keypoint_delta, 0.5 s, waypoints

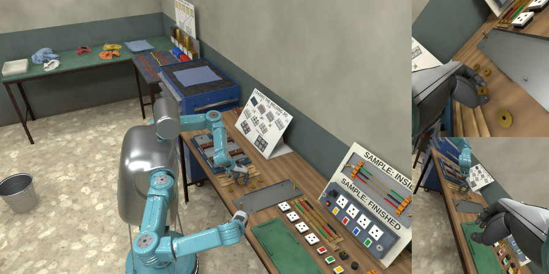R 102 1007 790, 12 97 23, 43 -26 87, 22, tips 15 29 124, 22 65 125, 4 65 125. L 148 1165 1222, 0 100 0, -93 0 -37, 18, tips 16 -30 124, 24 -62 125, 6 -64 125. Base. Camera 1198, -2 57 82, 100 4 0

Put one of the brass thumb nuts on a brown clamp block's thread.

R500500500498501496501499504t500500500i500500500m500500500 L485443596519500499481499504t503474490i497514495m500513494 B500500500
